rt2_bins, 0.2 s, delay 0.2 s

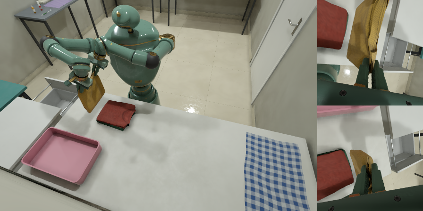R 457 -304 291, -10 -42 -90, -34 -84 43, 8. L 316 -246 295, 13 -48 -87, -35 -84 42, 8. Base. Camera 1152 134 964, -63 1 -78, 6 100 -3

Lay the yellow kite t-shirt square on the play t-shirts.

0 131 130 120 131 130 126 238 131 129 120 133 132 127 244 128 128 128
